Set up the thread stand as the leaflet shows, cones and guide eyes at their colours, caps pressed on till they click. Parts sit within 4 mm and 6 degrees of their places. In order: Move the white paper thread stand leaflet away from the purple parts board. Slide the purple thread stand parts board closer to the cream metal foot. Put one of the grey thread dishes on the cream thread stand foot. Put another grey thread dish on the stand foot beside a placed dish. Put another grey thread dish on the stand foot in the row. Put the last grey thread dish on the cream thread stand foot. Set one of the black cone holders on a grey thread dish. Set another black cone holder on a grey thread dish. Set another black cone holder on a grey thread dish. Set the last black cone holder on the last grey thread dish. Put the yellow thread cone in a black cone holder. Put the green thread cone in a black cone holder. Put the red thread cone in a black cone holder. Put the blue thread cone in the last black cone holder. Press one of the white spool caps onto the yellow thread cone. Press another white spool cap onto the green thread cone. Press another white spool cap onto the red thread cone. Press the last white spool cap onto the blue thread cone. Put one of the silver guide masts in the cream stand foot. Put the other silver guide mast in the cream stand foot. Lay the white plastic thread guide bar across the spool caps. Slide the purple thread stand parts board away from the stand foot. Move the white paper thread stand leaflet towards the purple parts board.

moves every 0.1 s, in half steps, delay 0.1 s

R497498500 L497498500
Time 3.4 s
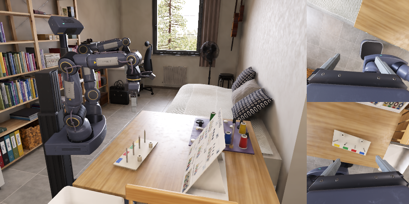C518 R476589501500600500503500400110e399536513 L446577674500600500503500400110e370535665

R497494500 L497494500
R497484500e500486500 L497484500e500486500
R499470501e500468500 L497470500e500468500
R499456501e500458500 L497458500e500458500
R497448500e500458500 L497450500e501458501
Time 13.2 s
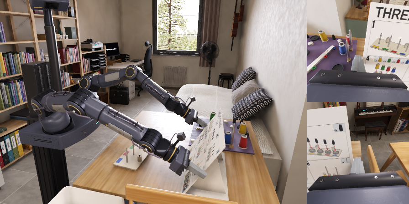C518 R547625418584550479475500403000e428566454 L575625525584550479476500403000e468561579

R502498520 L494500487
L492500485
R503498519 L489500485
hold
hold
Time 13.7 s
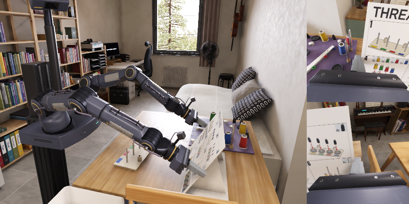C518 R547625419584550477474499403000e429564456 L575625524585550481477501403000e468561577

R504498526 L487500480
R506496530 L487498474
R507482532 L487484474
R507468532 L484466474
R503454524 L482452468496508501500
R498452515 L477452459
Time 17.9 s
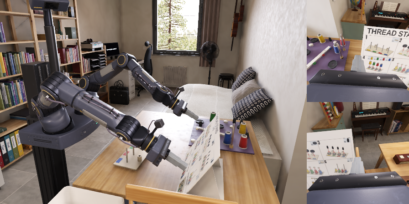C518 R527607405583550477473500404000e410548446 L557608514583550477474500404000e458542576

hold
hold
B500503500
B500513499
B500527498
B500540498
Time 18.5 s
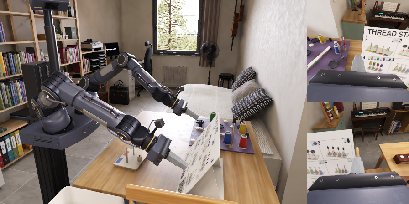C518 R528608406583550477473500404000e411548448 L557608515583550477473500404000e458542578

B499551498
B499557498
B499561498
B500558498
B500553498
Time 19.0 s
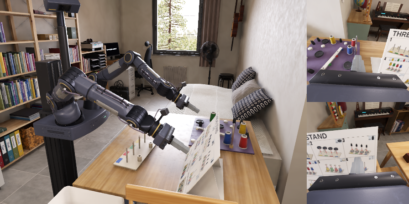C518 R533607433583550476473500404000e417548474 L564607541583550476473500404000e465541604

B500543498
B500532498
B500519499
hold
hold
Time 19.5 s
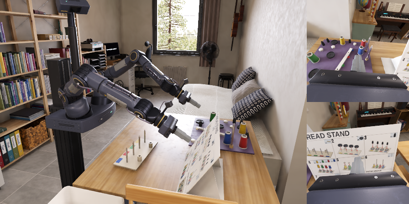C518 R538607452583550475472500404000e421548494 L569608560583550476472500404000e471542623

hold
hold
hold
R506500524500500503500 L503508524500500503500
R510506547501500507500 L509520546501500507500
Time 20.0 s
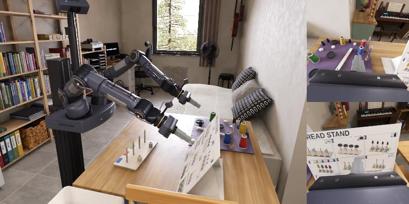C518 R538607452583550476472500404000e421548494 L569608560583550476472500404000e471542623

R520510576504500510500 L518534573502500511500
R525516593504500513500 L519542590505500514500
R527520602503500516500 L521546597505500514500
R526522603505500517500 L522548599503498516500
R525526599505498517500 L521548597503498516500
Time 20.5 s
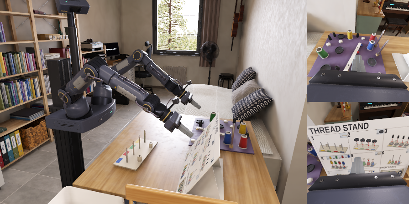C518 R544611472578559477472500404000e432540509 L574617579577559478472500404000e476542634

R526532600505498520500 L522546599505500517500
R526536598505500520500 L521546597505500517500
R526540600505500520500 L522548602505500517500
R522546596505500517500 L521548597505500514500
R524552592505500514500 L522546599505500514500e519564569
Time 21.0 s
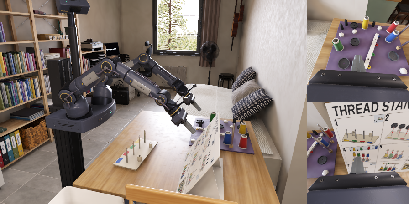C518 R551621498566573481473499404000e445541531 L580630605567572481473500404000e483552654

R523560585505498514500 L521546597503500516500e517570563
R520566579504498513500 L522546596503498516500e513572547
R515576567504500513500 L519546593505500514500
R513576556505500512500 L517542584505500514500
R507558534502500509500 L512528564504500510500
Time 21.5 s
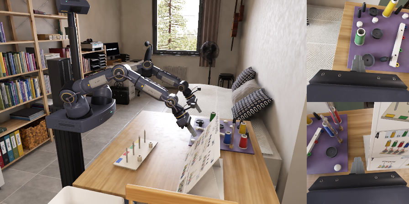C518 R557639521555582485474500404000e456555545 L587644632556581484474499403000e486569670

R500540518503500506500 L506518540503500506500
R498518507 L502506520
hold
hold
hold
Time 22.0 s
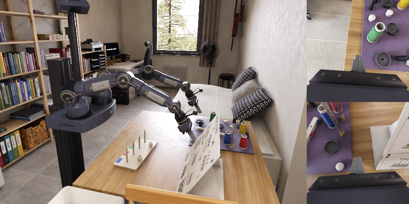C518 R559648526551585486474500404000e459563547 L589649642551585486474499403000e487576672

hold
hold
R496498496 L496496496
hold
L497496497
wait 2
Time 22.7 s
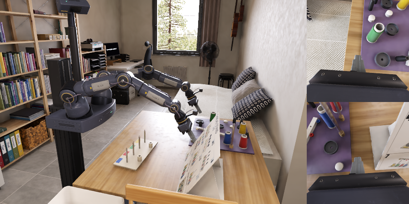C518 R559648526551585486474500404000e459563547 L589649641551585486474499403000e487576671

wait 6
L494498500
hold
hold
hold
R493518507 L496518504
R488538514 L497538508501502501500
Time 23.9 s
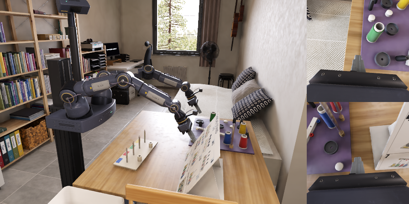C518 R558649526551585486474500404000e459563547 L589649642551585486474500403000e487576672

R489544512 L495544507
R494540505500502500500 L496538501
R496528498 L497526500
R496520498 L497518500
R497508500
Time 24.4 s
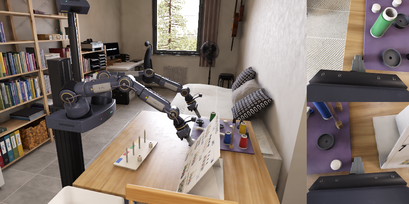C518 R557659528551585486473500404000e460569548 L589659643551585486473500404000e487583670

hold
hold
R500498503 L494500497
R500496506 L495496494
R502494514 L492494485
R503494519 L490494477
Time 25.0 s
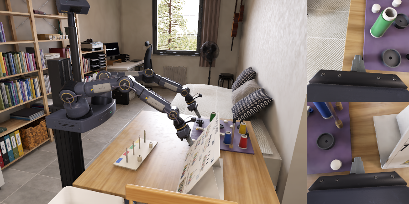C518 R557659529551585486473500404000e460569549 L589659642551585486473500404000e487583670

R502496517 L493494480
R501498516 L491496481
L493496480
R501498516501498499500
hold
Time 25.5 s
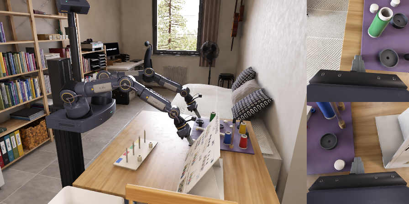C518 R558659531551585484472499404000e461570551 L588659641551585488474502403000e487581669

hold
R502498520 L490496474
R502498526 L487496471
R493498534 L479496476
R481498542 L465496485
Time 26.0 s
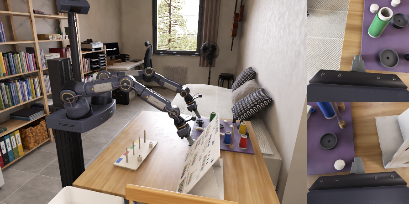C518 R558659531550585483472497404000e461570552 L588659641552585489475502403000e487580669

R468498551 L455496495
R459498556 L446496500e487470542
R455498557 L442496501
R456498559 L442496501
R456498559 L443496503
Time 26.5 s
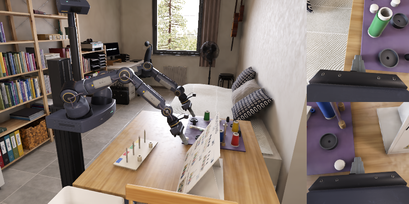C518 R547659538551584482472497404000e458560559 L577659648552585489475503403000e484570679

R456498559 L443496503
R454498560 L442496504
R453498558 L440496503
R455498557 L443496500
R455498557 L445496501
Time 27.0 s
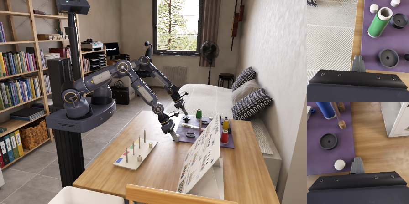C518 R534659547551584482472497404000e454551568 L564659656552585489475503403000e478559686

R453500558 L442496501
R453500556 L441496500
R452500551 L439496495
R449500551 L439496493
R448500547 L440496490
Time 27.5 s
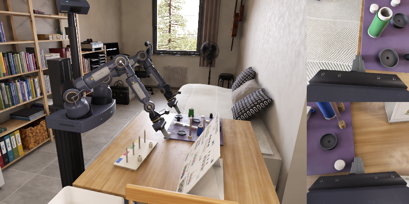C518 R521659555551584482471497404000e449545577 L550659665552585489475503403000e473549688

R448500544 L438496486
R448500541 L434498484e498462450
R447500540 L433498482e500468446
R447500540 L436496483e496476466
R447500540 L434498484
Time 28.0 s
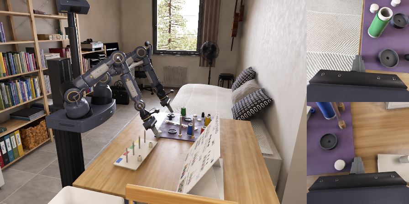C518 R506659560551584482471497404000e444540585 L536658670552585489475503403000e472538675

R446500541 L434498484
R448500541 L437498484
R448500541 L437496484
R448500541 L437496484493506501500
R453500540 L441498483
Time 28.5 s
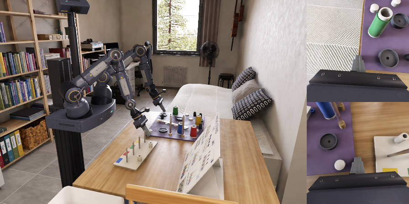C518 R491659564551584482471497404000e438537592 L521658674552585490475503403000e470534670

R461500538 L449498482
R473500533 L461496478
R484500530 L472496474
R493500528
L489498470
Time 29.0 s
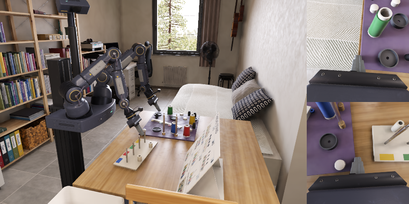C518 R482659567551584482471497404000e434536597 L511659676552585490475503403000e469532671

hold
L492496470
L492496470
hold
R503500524 L493498471
R501500513 L495496480
R497500503 L499496493
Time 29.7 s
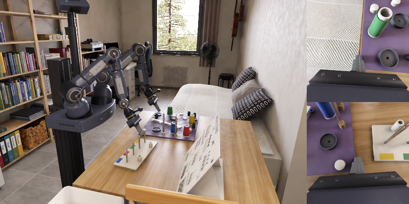C518 R481659567550584482471497404000e434536597 L511659676552585490475503403000e469532671

R493498493 L503494503
R491492484 L504488513
R494472484 L501470513
R496454493 L500452506e463464512
R497452497 L497450500e461464508
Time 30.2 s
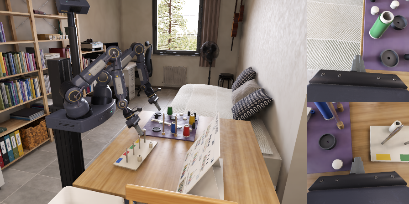C518 R481656564551585485473499404000e435532590 L512656679551585486473500404000e465530677

R499462499 L496464498
R499478499 L499480499
hold
hold
hold
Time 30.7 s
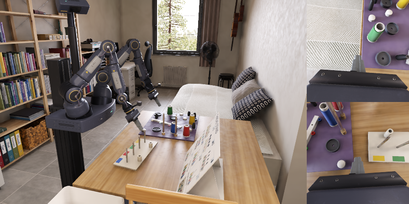C518 R480648564551585486473500404000e429525587 L512648679551585486473500404000e458524679

R483496481500508500500
R465492459500516500500
R449488438500524500500
R435486419500532500500
R429484413500536500500
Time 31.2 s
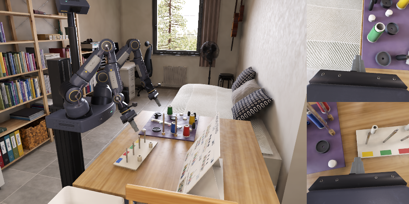C518 R472647554548585479460500408000e428523586 L512648679551585485473500404000e458524679

R425482411500536500500
R425482411500536500500
R427484410500536500500
R425484408499536499500
R427484413499536499500
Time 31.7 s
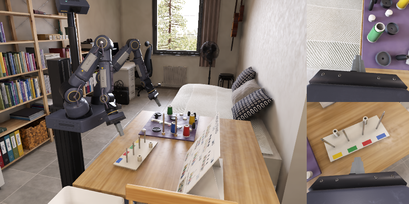C518 R453642529539585464432500427000e427518574 L512648679551585485473500404000e459524679

R425484414500536500500e491486446
R425484414499536501500
R425484414499536501500
R425484414500536500500
R424482413500536500500
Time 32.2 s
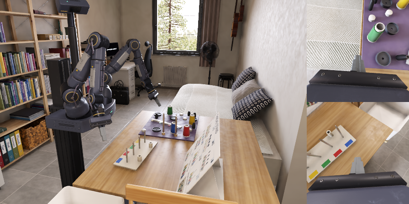C518 R433638506524585453411500454000e424513557 L512648679551585485473500404000e458524679

R425482414499536501500
R425482414499536501500 L499498501
R425484414500536500500
R424484413499536499500
R426484416497534500500
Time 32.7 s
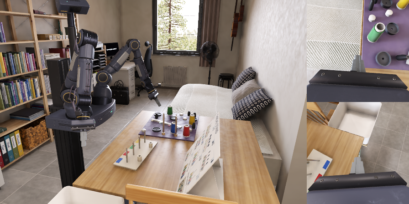C518 R412633482507585448401500487000e414510539 L512648679551585486473500404000e458524679

R429484421499534501500
R432484424500534500500
R448486442500526500500
R464490463500516500500
R481496482
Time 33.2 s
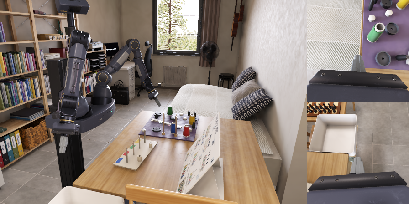C518 R396630463493585448401500515000e408510529 L512648678551585486473500404000e458524679

R494498497499502501500
R500498500
hold
L497496497
L496482490501502501500
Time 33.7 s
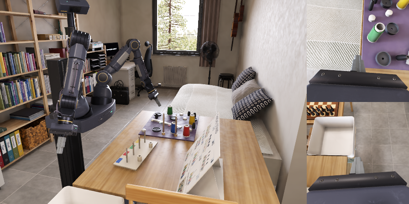C518 R394629462491585447401500517000e408511528 L512648679551585486473500404000e458524679

L496468474501504504500
L493466444503504506500
L491472419503506506500
L492484416504508507500
L491494427505510509500e497500506
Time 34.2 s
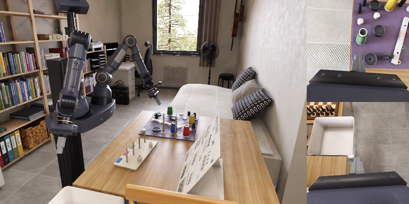C518 R394629462491585447401500517000e408511528 L511641665546587485469500405000e453518676

L492496434504510510500e498510534
L491498424504510510500e507514523
L491500406505510512500
L490502396505510512500
L488504395504512510540
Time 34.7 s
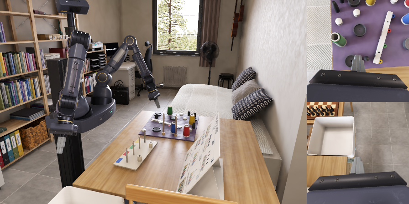C518 R394629462491585447401500517000e408511528 L509641642536592486460502408000e454520677

L488506395505512509540
L488506397505510509540
L488506395505510512540
L490508396505512512540
L488510397505514514540e545542454
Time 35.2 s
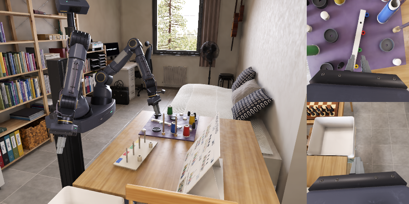C518 R394629462491585447401500517000e408511528 L507642614525596488451502413026e464525664

L488512400505514514540e543546453
L491516403504510510530e536544441
L492518410503506506500e526538433
L494520433e518532446
L495520459500502500500
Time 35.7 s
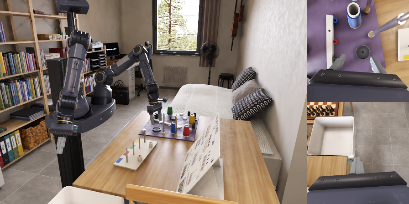C518 R394629462491585447401500517000e408511528 L505647587514598490442500418078e474536648

L497512481500502500500
hold
hold
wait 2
L500500503
L501500504
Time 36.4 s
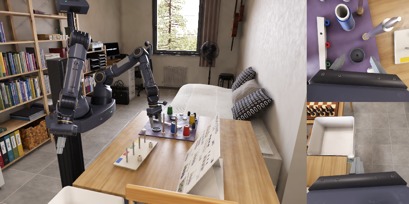C518 R394629462491585447401500517000e408511528 L504649583514599490442500419078e475539643

L501500504
hold
hold
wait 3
L499516501
L499532501
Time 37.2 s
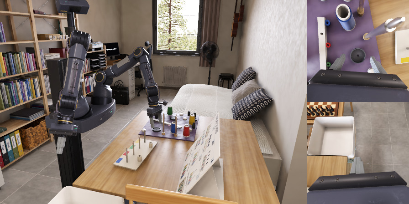C518 R394629462491585447401500517000e408511528 L505650583514598490442500419078e475539644

L499534501
L499526501
L499514501
hold
hold
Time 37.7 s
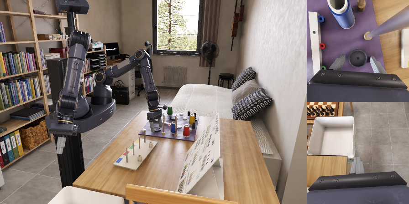C518 R394629462491585447401500517000e408511528 L505657583514599490442500419078e477543641

L498498504500500500467
hold
hold
hold
hold
hold
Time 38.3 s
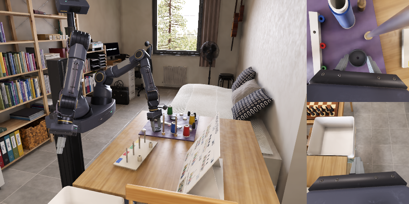C518 R394629462491585447401500517000e408511528 L505657584514599490442500419056e477543641

hold
hold
L496478496
L492458485
L481450458
L469450433
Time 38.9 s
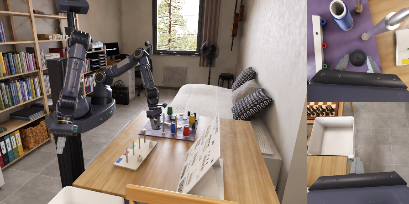C518 R394629462491585447401500517000e408511528 L503651581514599490442500419055e476541641

L463448420e484490458
L461446412
L461446412
L462450413
L461456412
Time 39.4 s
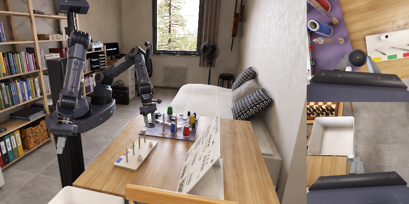C518 R394630461491585447401500517000e408511528 L494637558514599490442500419055e470537629

L460468417
L471488438
L483506464
L492510485
hold
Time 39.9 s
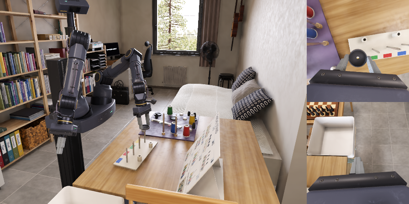C518 R394630461491585447401500517000e408511528 L486633540514599490442500419055e465539615

hold
hold
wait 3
L500508503
L501516504
L501518504e510514499
